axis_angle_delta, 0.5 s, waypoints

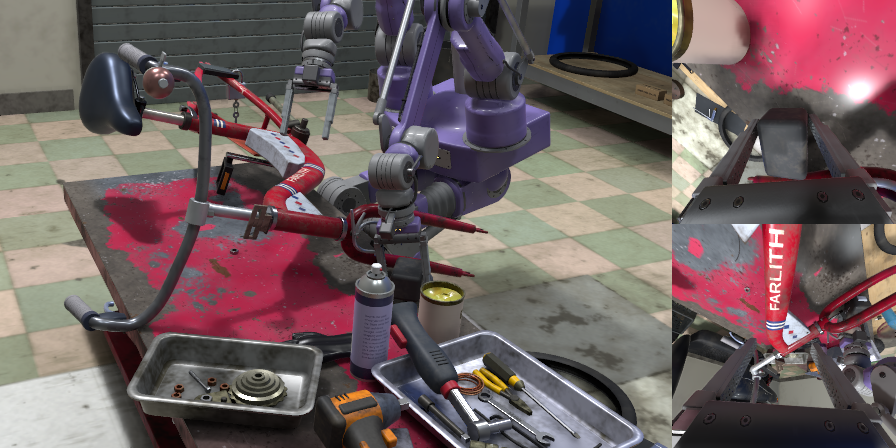R 475 170 262, 43 40 -81, -65 76 3, 80. L 424 478 29, -14 15 -98, 67 -71 -21, 72. Camera 1435 1598 815, -54 -74 -40, -82 57 6

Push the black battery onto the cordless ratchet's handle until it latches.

right position: 0.0 0.0 0.0
left position: 0.0 0.2 -0.6; rotation: -0.71 -0.69 0.14 3.4; gripper: 8.0
